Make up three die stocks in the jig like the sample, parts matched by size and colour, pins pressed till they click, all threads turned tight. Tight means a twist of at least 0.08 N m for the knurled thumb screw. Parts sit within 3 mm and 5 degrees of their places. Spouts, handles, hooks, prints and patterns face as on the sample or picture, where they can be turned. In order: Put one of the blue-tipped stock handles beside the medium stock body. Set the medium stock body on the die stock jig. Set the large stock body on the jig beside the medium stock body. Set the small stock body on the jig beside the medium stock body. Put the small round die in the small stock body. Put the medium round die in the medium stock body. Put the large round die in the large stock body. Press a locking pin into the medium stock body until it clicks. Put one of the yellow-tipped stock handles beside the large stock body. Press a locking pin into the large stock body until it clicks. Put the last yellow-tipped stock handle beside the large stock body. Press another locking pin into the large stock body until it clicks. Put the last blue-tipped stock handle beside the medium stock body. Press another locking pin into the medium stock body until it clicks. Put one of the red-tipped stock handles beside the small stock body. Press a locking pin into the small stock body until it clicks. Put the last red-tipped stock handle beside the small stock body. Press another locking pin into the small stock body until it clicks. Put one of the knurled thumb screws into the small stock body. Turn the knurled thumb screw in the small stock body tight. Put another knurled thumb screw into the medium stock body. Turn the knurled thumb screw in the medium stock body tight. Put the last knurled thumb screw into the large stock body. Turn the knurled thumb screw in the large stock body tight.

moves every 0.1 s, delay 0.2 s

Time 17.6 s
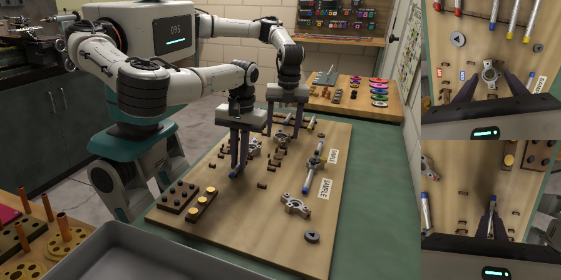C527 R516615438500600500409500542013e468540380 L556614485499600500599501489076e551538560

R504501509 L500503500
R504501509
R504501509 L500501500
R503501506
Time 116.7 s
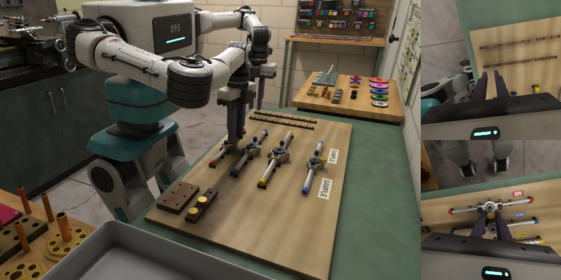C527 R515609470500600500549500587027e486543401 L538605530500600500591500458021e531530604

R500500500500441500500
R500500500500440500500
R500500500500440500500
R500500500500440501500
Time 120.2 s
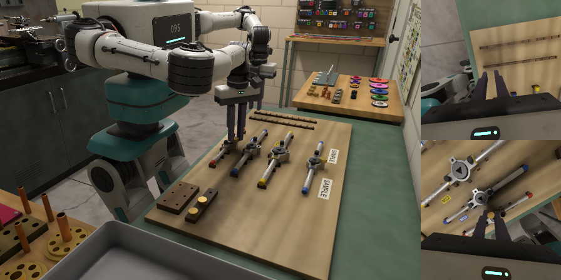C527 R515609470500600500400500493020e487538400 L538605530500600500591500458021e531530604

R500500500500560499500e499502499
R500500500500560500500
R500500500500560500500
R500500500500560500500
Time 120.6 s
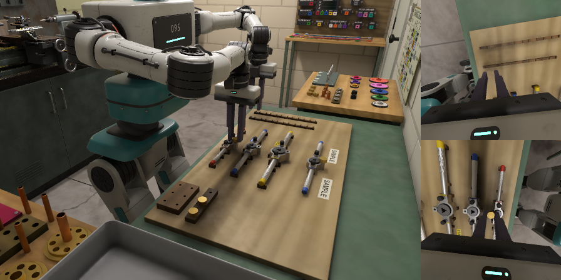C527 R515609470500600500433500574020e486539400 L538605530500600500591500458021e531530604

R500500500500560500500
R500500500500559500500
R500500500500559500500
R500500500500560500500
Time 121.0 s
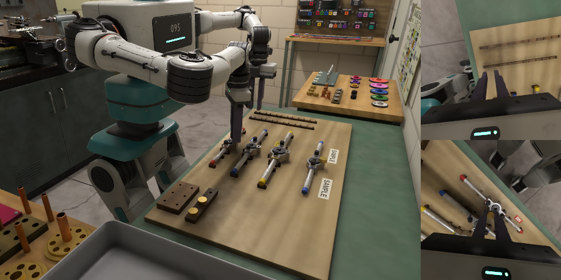C527 R515609470500600500515500599020e486542400 L538605530500600500591500458021e531530604

R500500500500560500500
R500500500500560500500
R500500500500559500500e500503501
R500500500500553500500
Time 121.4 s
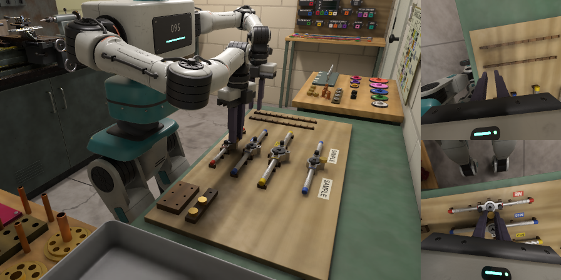C527 R515609470500600500581500558020e485545400 L538605530500600500591500458021e531530604

R500500500500545500510
R500500500500531501506
R500499500500516501500
R500499500500506500500
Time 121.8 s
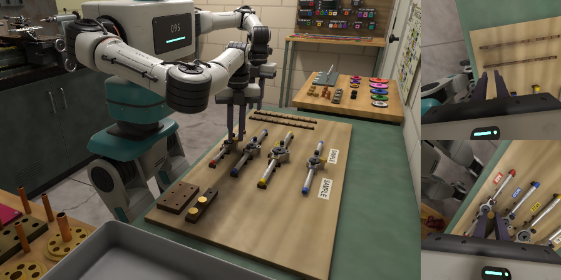C527 R515609470500600500600500496020e485547401 L538605530500600500591500458021e531530604

hold
hold
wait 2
R500501500500482500500
R500500500500462500500
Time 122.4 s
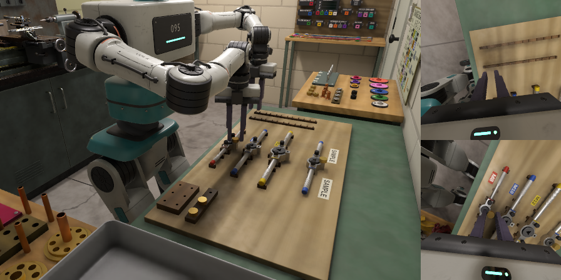C527 R515609470500600500600500491026e485547401 L538605530500600500591500458021e531530604

R500500500500449500500
R500500500500443500500
R500500500500441500500
R500500500500441500500
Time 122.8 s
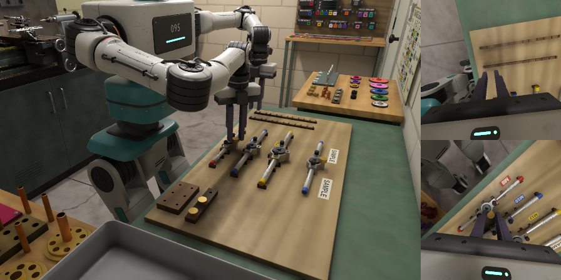C527 R515609470500600500588500548026e486544401 L538605530500600500591500458021e531530604

R500500500500440500500
R500500500500440500500
R500500500500440500500
R500500500500440500500
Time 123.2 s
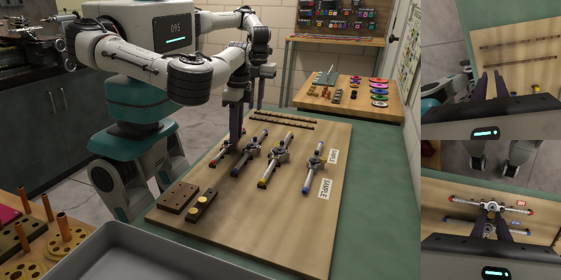C527 R515609470500600500506500600026e486541400 L538605530500600500591500458021e531530604

R500500501500441500500
R500500501500441500500
R500500500500440501500
R500500499500440501500
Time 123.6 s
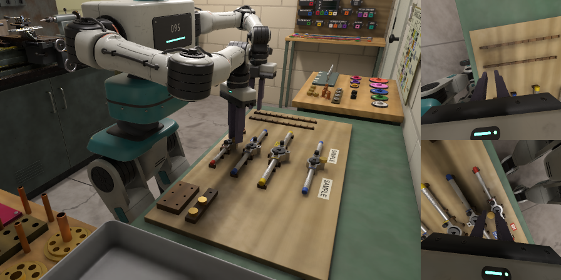C527 R515609470500600500434501575026e487539401 L538605530500600500591500458021e531530604

R501500500501441500500
R500500500501441500500
R500500500500440500500
R500500500500440500500
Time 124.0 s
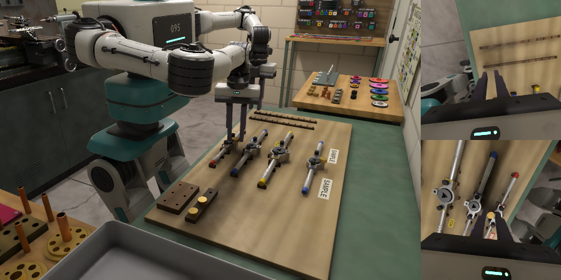C527 R516609470500600500400500495026e487537400 L538605530500600500591500458021e531530604

R500500500500440500500
R500500500500440500500
R500499500500440500500
R500499500500442500500
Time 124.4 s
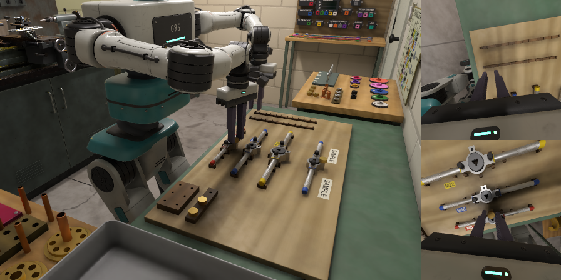C527 R515609470500600500442500419026e487536400 L538605530500600500591500458021e531530604

R500500500500447500500
R500500500500454500474
R500500500499469500500
R500500500499484500500
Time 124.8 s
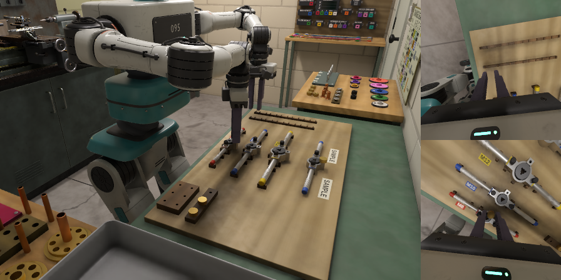C527 R515609470500600500521500402026e487534400 L538605530500600500591500458021e531530604

R500500500500494500500
hold
hold
hold
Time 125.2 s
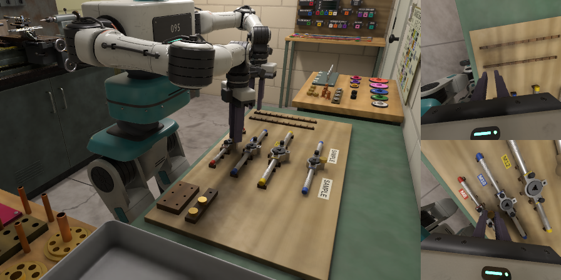C527 R515609470500600500542500409020e487534401 L538605530500600500591500458021e531530604

hold
R500500500500519500500
R500500500500539500500
R500500500500550500500
R500500500500556500500
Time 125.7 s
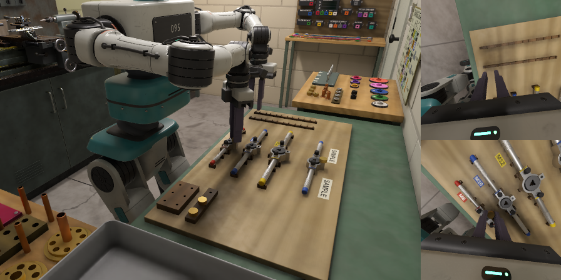C527 R515609470500600500515500401020e487535401 L538605530500600500591500458021e531530604

R500500500500559500500
R500500500500560500500
R500500500500560500500
R500501500500560500500
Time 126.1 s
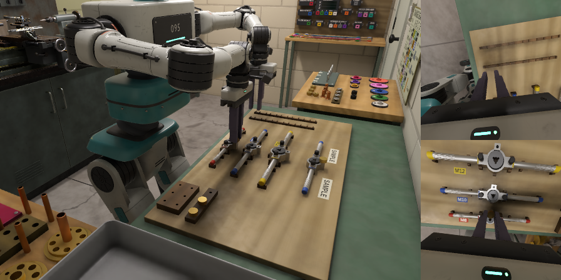C527 R515609470500600500426500432020e487536401 L538605530500600500591500458021e531530604

R500501500500560500500
R500501500500560500500
R500501500500559500500
R500501500500559499500e500500500
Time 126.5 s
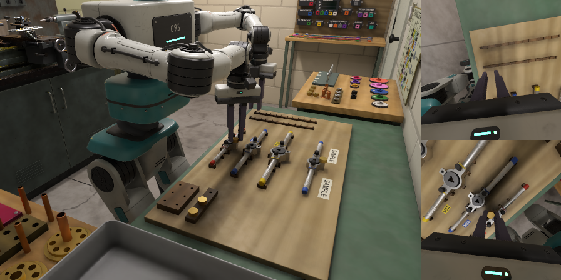C527 R515609470499600500401499516020e487538400 L538605530500600500591500458021e531530604

R500501500500560499500
R501501500500560500500
R500501500500560500500
R500501500500560500500
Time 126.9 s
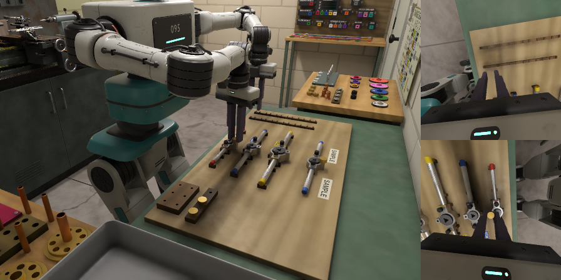C527 R515609470500600500441500581020e486539400 L538605530500600500591500458021e531530604

R500501500500559500500
R500501500500559500500
R500501500499560500500
R500501500499560500500
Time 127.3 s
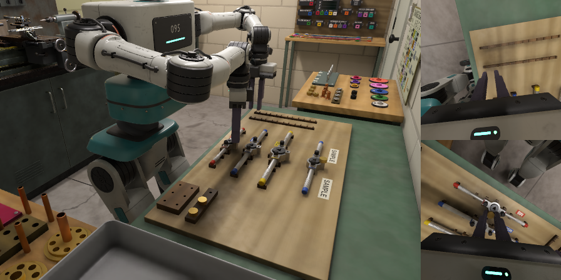C527 R515609470500600500526500596020e486542400 L538605530500600500591500458021e531530604

R500501500500560500500
R500501500500559500500
R500501500500553500500
R500501500500545500510
